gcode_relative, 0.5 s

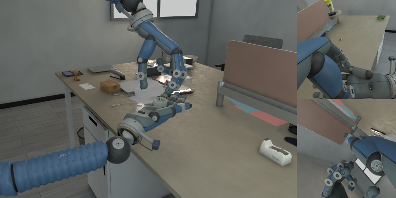R 835 332 351, 17 49 86, 25 82 -51, 45, tips 92 165 119, 46 229 154, 8 244 162, -31 231 155. L 803 304 331, -8 -26 -96, -100 -1 8, 64, tips 27 -30 198, 41 -120 200, 11 -120 199, -18 -64 107. Camera 968 -557 625, -21 91 -37, 97 23 2

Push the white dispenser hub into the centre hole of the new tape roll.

T1 G91 G1 X0.0 Y0.0 Z0.0 A0.0 B0.0 C0.0 S44.8
T2 G91 G1 X5.6 Y31.7 Z-22.1 A14.5 B-1.0 C1.5 S64.3
